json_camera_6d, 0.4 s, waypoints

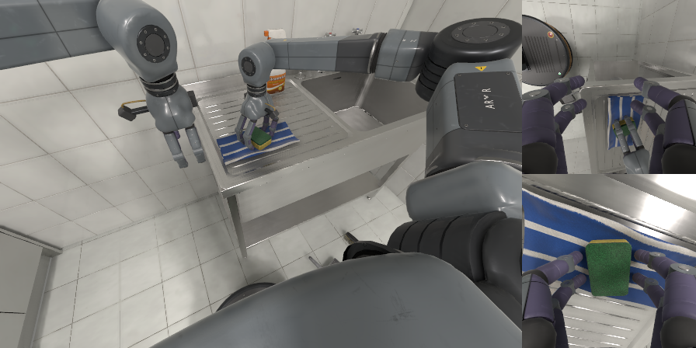R -12 -142 726, 0 62 78, -73 54 -43, 84, tips 22 -52 176, 22 51 176, -22 52 176, -22 -52 176. L -197 -76 510, -7 49 87, -39 -82 43, 80, tips 22 50 176, 22 -49 176, -22 -49 176, -22 49 176. Camera 1400, 0 -62 -78
{"right": {"position": [-0.012, -0.142, 0.726], "rotation": [0.689, 0.567, -0.452, -0.725, 0.542, -0.425], "gripper": 0.084, "thumb": [0.022, -0.052, 0.176], "index": [0.022, 0.051, 0.176], "middle": [-0.022, 0.052, 0.176], "ring": [-0.022, -0.052, 0.176]}, "left": {"position": [-0.197, -0.076, 0.510], "rotation": [-0.918, 0.308, -0.248, -0.389, -0.816, 0.427], "gripper": 0.080, "thumb": [0.022, 0.050, 0.176], "index": [0.022, -0.049, 0.176], "middle": [-0.022, -0.049, 0.176], "ring": [-0.022, 0.049, 0.176]}}

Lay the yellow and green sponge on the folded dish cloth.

{"right": {"position": [-0.012, -0.146, 0.722], "rotation": [0.689, 0.568, -0.450, -0.725, 0.540, -0.428], "gripper": 0.085, "thumb": [0.022, -0.052, 0.176], "index": [0.022, 0.052, 0.176], "middle": [-0.022, 0.052, 0.176], "ring": [-0.022, -0.052, 0.176]}, "left": {"position": [-0.197, -0.076, 0.510], "rotation": [-0.920, 0.306, -0.247, -0.386, -0.821, 0.421], "gripper": 0.080, "thumb": [0.022, 0.050, 0.176], "index": [0.022, -0.050, 0.176], "middle": [-0.022, -0.050, 0.176], "ring": [-0.022, 0.050, 0.176]}}
